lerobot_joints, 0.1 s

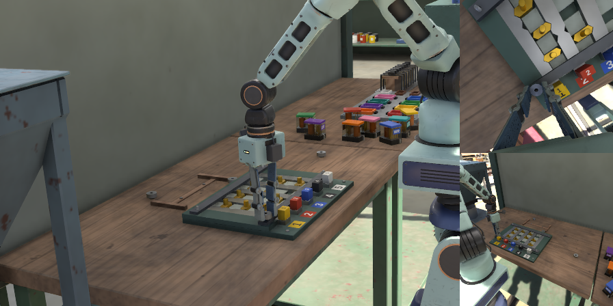R joints -68 40 -38 113 38 40 25, 383 270 940, -1 0 -100, -33 -95 0, 27. Torso joints 439. Base. Camera -335 1634 1539, 49 -83 -28, -87 -49 -6
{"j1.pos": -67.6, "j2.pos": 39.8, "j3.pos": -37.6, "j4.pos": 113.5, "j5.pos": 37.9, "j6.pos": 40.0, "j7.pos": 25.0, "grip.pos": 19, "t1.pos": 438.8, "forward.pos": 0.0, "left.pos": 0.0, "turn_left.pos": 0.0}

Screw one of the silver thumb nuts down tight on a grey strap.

{"j1.pos": -68.2, "j2.pos": 40.1, "j3.pos": -38.4, "j4.pos": 113.5, "j5.pos": 38.7, "j6.pos": 40.3, "j7.pos": 28.4, "grip.pos": 0, "t1.pos": 438.8, "forward.pos": 0.0, "left.pos": 0.0, "turn_left.pos": 0.0}
